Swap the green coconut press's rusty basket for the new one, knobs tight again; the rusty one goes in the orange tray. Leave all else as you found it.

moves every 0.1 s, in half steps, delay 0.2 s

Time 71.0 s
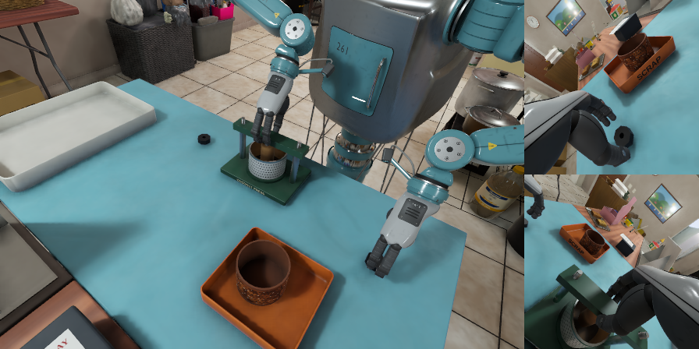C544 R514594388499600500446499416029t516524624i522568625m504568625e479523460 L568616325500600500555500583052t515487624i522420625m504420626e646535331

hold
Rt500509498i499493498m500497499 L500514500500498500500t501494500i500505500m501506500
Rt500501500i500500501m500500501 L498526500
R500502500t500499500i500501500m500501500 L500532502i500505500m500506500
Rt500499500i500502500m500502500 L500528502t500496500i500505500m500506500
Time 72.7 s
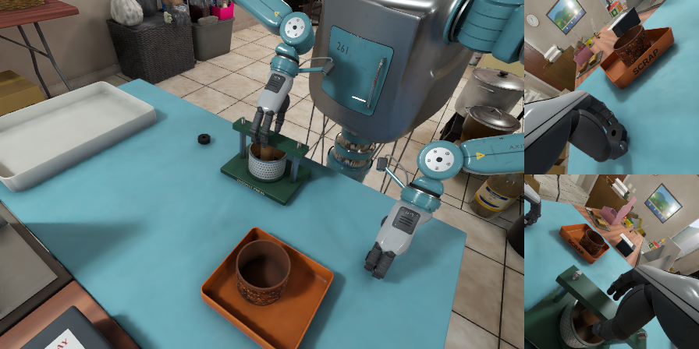C544 R514591388499600500446499416053t516513624i522580626m504580626e479520461 L568620325500600500555500584030t516477624i521432625m504433626e645535330

R417466556500508500500t499500500e467474591 L500378502t500485497
R403486566500508500500e468486604 L494374507t500483496i499510498m501507498
R398498571500510498500e473498611 L473382521500502500500t501481495i499511497
R398502571500510498500e482506609 L450398537500504500500t501480495m501508497
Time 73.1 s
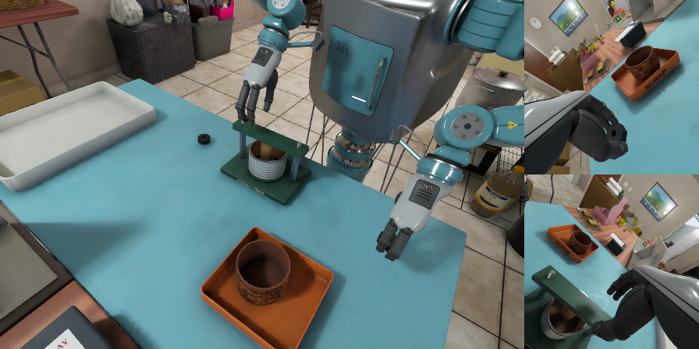C544 R501582397499600500443499418053t515513624i522581626m504580626e473515478 L568598325500600500554500584030t515478624i521432625m504433625e653532333

R398508569500510500500e489512604 L424434562500506500500
R403518564500510500500e495518593 L408468581500506500500
R417542554502508500500e498528569 L404490601500508500500e342462465
R434564542502506500500e499536545 L412498613500508500500e337466481
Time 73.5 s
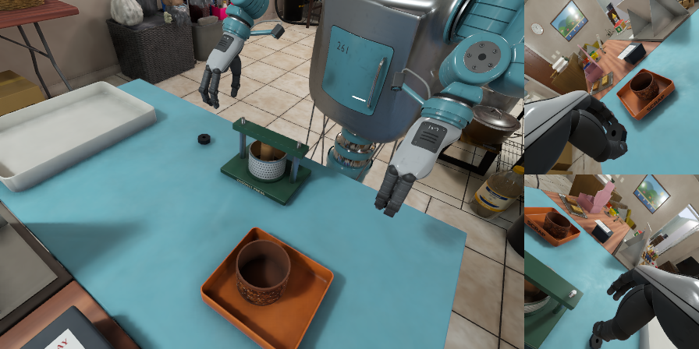C544 R480583412500600499437499422053t515513624i522581626m504580626e471517500 L557580335499600500557500582029t515477624i521433625m504433625e635525327

R462582527e496544520 L426500620500508500500e338476502
R481588512500502500500e496546501 L438500622502508500500e345482519
R495590505e496550489 L443502617502508500500e354488533
R500586502e497548485 L448506606500508500500e369496542
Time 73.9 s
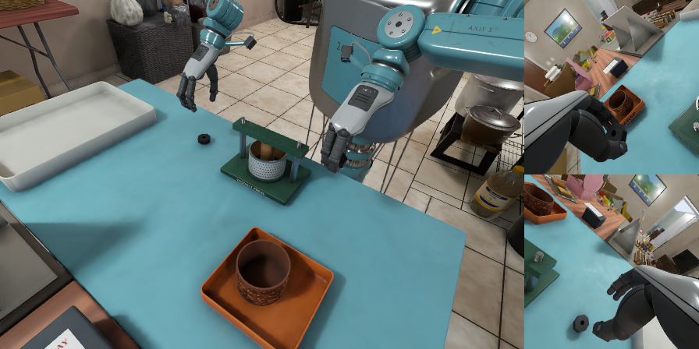C544 R469597419500600500434500425053t515513624i522581626m504580626e470526506 L540579358500600500561501579029t515477624i521433625m504433625e602520327

R500574500e499542485 L460520574500506500500e407510536
R500556498e500532488 L475532540e447518522
R502530498 L489526514
hold
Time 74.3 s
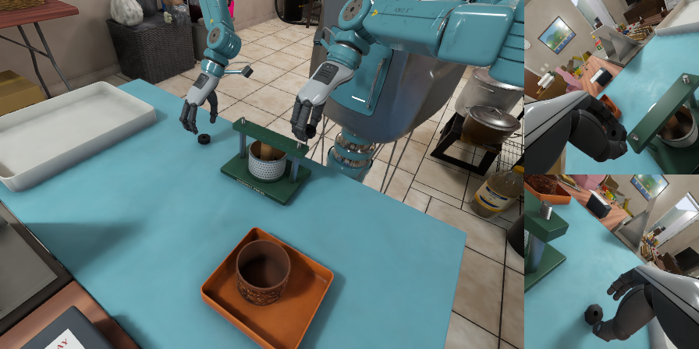C544 R468612420500600500434500425053t515513624i522581626m504580626e470533503 L531581376500600499565501576029t515477624i521433625m504433625e583520333

hold
hold
hold
L498504498500500498500
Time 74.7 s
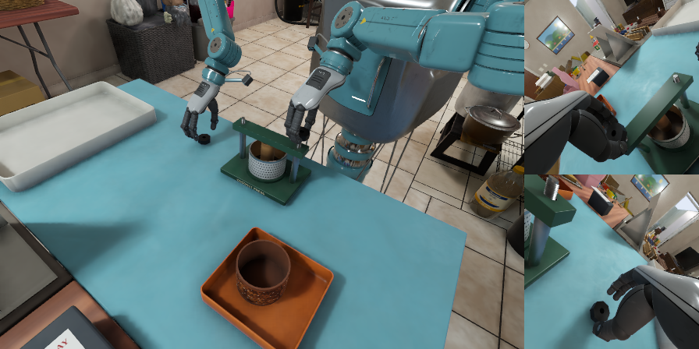C544 R468616420500600500434500425053t515513624i522581626m504580626e470535503 L530584378500600500565500576029t515477624i521433625m504433625e580521334

L499506496501500496500
L499508496
L500508498
L500508500
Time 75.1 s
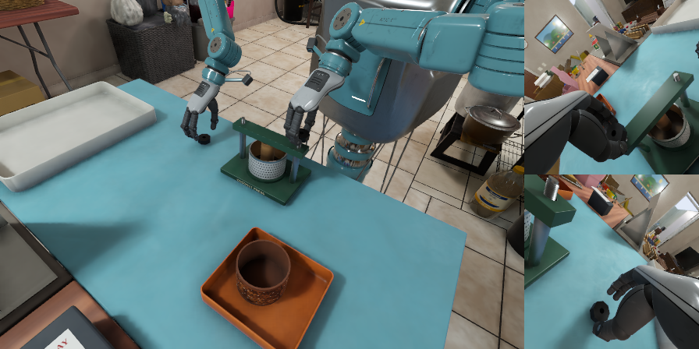C544 R468616420500600500434500425053t515513624i522581626m504580626e470535503 L529585378501600500565499576029t515477624i521433625m504433625e580522334

L500510500
L500512500
L500514500498508500500
L500510502500544500500
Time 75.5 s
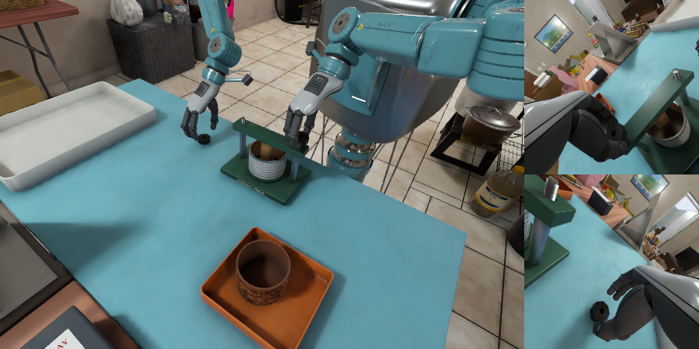C544 R468616420500600500434500425053t515513624i522581626m504580626e470535503 L529587378501600500565499576029t515477624i521433625m504433625e580523334

L500504502502584500500e583492464
L502502502502606500500
L502502502502610500500e604488468
L502502502502604500500
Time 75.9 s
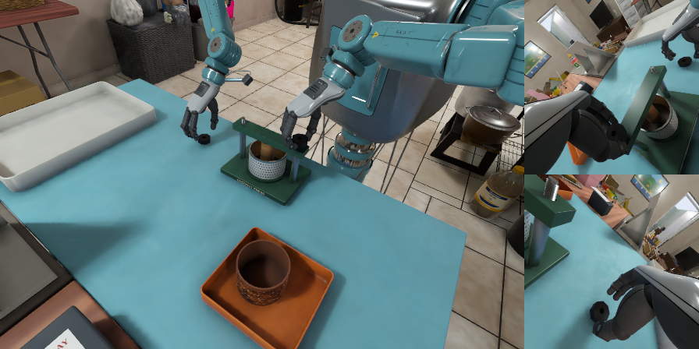C544 R468615420500600500434500425053t515513624i522581626m504580626e470535503 L529589378502600500593499536029t515477624i521433625m504433625e593523329

L504502503502596500500e555472493
L504502503502586500500
L502502502502576500500
L502502500502568500500
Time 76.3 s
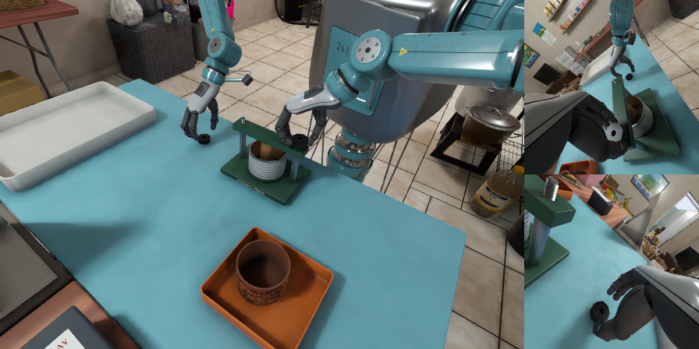C544 R468615420500600500434500425053t515513624i522581626m504580626e470535503 L530589378501600499595499469029t515477624i521433625m504433625e605518326

L500502500502556502500
L500500500502532502500
hold
L500500502500502498500
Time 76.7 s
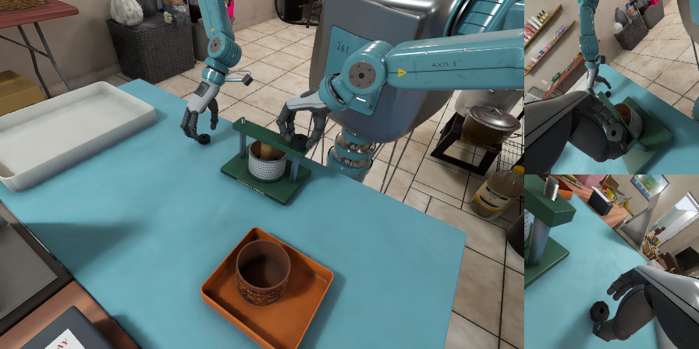C544 R468616420500600500434500425053t515513624i522581626m504580626e470535503 L530589378499600500576500435029t515477624i521433625m504433625e605517326

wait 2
Lt502483496i500509498m500507498
Lt501493499i500504499m500503499
Lt500501500i500499500m500499500
Lt500501500
L500502500t500501500i500498500m500498500
Lt500501500i500498500m500497500
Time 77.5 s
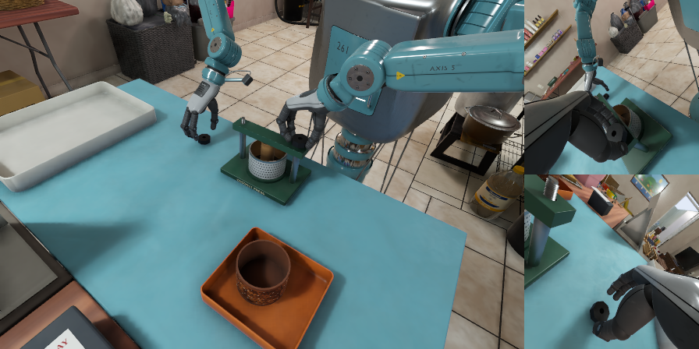C544 R468616420500600500434500425053t515513624i522581626m504580626e470535503 L530589379500600500576500435033t515480625i521431625m504432625e605517327

Lt500504500i500495500m500494500
Lt500508500i500492500m500491500
Lt500506500i500493500
Lt500502500i500495500
Lm500498500
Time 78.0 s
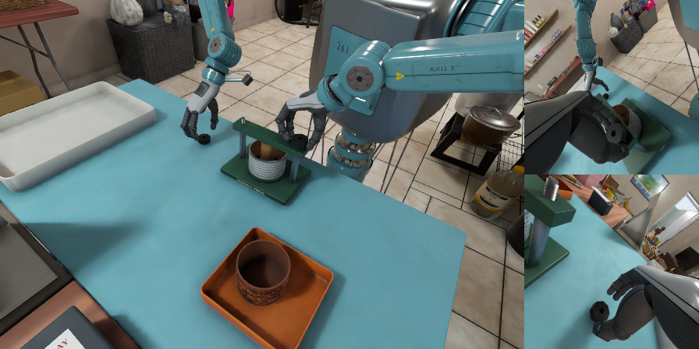C544 R468616420500600500434500425053t515513624i522581626m504580626e470535503 L530589378500600500576500435045t515485625i521425625m504425625e605517327

hold
hold
L495498503t500499500
L489498506
L476498499500492500500
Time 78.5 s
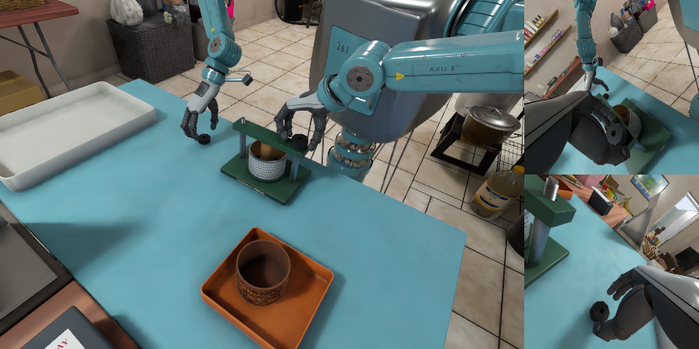C544 R468616420500600500434500425053t515513624i522581626m504580626e470535503 L530589379500600500576500435049t515485625i521422625m504422625e605517327

L464500488500484500500
L455500491500478502500
L454500503500478502500
L462500517500478500500t501494499
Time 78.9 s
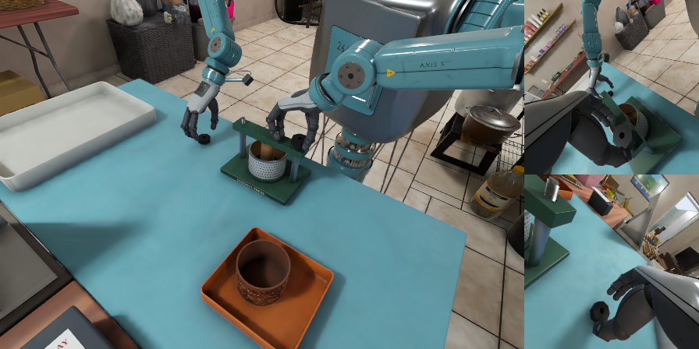C544 R468616420500600500434500425053t515513624i522581626m504580626e470535503 L523589377500600500582500442053t514490625i521422625m504422625e600516328

L474500529500478500500t504493500
L491500535500476500500t505493500
R500500500 L507500536500476500500t506496500e485496505
L523502527500476500500t506500500e500504498
